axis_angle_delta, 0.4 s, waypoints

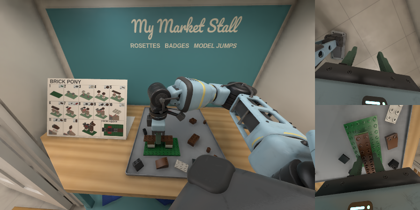R 419 -294 923, 0 0 -100, -70 72 1, 31. L -34 293 260, -32 0 -95, 1 100 -1, 60. Base. Head -45 31. Camera 192 -62 1286, 61 -61 -51, -71 -71 0

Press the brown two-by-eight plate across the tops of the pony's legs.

right position: 0.0 0.0 0.1; rotation: -0.38 0.92 0.01 0.1; gripper: 4.5
left position: 0.1 0.0 0.0; rotation: 0.76 0.64 -0.01 0.1
base: 0.0 0.0 0.0
